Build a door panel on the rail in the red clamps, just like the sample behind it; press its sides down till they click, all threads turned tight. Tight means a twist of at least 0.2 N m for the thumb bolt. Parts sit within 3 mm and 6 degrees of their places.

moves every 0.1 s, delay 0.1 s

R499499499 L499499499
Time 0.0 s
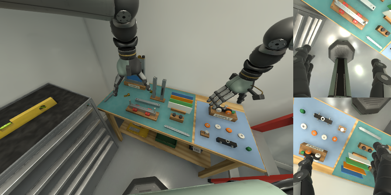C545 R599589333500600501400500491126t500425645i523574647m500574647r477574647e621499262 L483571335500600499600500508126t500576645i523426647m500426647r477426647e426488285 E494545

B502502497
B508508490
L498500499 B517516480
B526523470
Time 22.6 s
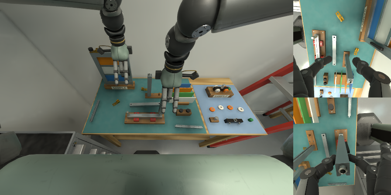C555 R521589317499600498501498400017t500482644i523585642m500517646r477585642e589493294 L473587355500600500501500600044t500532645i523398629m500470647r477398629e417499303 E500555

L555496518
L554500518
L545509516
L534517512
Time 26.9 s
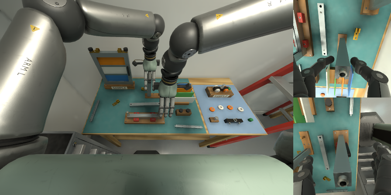C555 R521604318499600498501498400126t500425646i523574647m500574646r477574647e586500301 L504611365500600499502501600035t500528645i523398629m500475647r477398629e450517316 E500555

R499517498 Lt500490497i500501501m500513496r500501501
R500511498 Lt500498500i500500499m500502500r500500499
R500509499 Lm500500501
R499509499 Lt500489496i500501501m500515494r500501501
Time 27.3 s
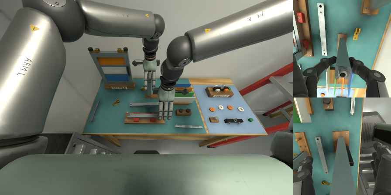C555 R521613318499600498501498400126t500425645i523574647m500574647r477574647e585504304 L504611365500600499502501600022t500521645i523399631m500481646r477399631e450517316 E500555

R499510499 Lt500478490i500502502m500532483r500502502
R500513499 Lt500471484i500504503m500541473r500504503
L500500500t500472485i500507505m500540475r500507505
R501512498 Lt500472486i500507505m500541475r500507505
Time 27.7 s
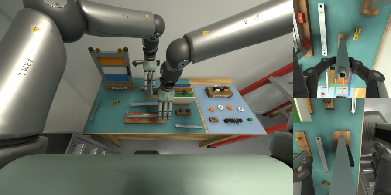C555 R520614319499600499501499400126t500425645i523574647m500574647r477574647e585506306 L504612365500600499502501600018t500519644i523402633m500483645r477402633e451518317 E500555

Li500507505r500507505
Li500507504r500507504
Li500507504r500507504
hold
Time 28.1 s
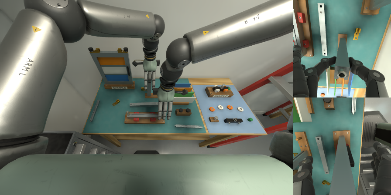C555 R520614319499600499501499400126t500425645i523574647m500574647r477574647e585506306 L504612365500600499502501600017t500518644i523413640m500483645r477413640e451518317 E500555

L500499501i500506503r500506503
hold
Li500505502r500505502
Li500504502r500504502
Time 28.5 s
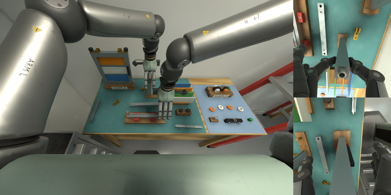C555 R520613319499600499501499400126t500425645i523574647m500574647r477574647e585506306 L505612366500600499502501600017t500518644i523419644m500483645r477419644e451518317 E500555

hold
hold
R501504498t500503500i500497500m500496500r500497500 L499487500
R501495498t500507500i500493500m500493500r500493500 L499474500
R500484498t500510500i500491500m500490500r500491500e503490493 L497464495e499476491
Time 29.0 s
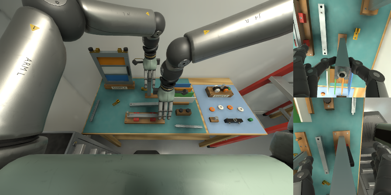C555 R521613318499600499501499400126t500426646i523572647m500572647r477572647e585505305 L504608365500600499502501600017t500518644i523422645m500483645r477422645e451517316 E500555

R500472498t500510499i500490499m500490499r500490499e504484488 L492459487
R500463499t500509499i500490499m500490499r500490499e506481485 L483458473
R501459501t500507499i500489500m500490500r500489500e507481483 L475463462e464468483
R503458506t500506499i500489500m500489500r500489500e507482483 L469472457499500500500e459470481
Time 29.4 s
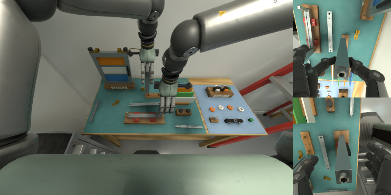C555 R521600318499600498501498400103t500438645i523559646m500559646r477559646e586499300 L499592358500600500502500600017t500518644i523422645m500483645r477422645e444505310 E500555

R507460512t500506499i500489500m500489500r500489500e506484483 L468479454498500500500e456479482
R511465520t500507500i500489500m500488500r500489500 L468483453e455486482
R516472527500501500500t500508500i500489500m500489500r500489500 L467486452e456488480
R520483532t500509500i500488500m500488500r500488500 L467489451e459485473
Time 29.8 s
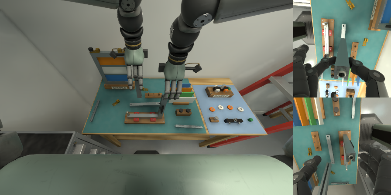C555 R524586324499600498501498400086t500444645i523547646m500547647r477547646e590492292 L487583341500600499502501600017t500518644i523422645m500483645r477422645e425494302 E500555

R522494536501500499500t500510500i500488500m500488500r500488500 L467493451498500500500e461488472
R522505535501500499500t500510500i500488500m500488500r500488500 L473500458
R522511536t500510500i500488500m500488500r500488500 L479506468
R521517536t500510500i500488500m500488500r500488500 L488513482
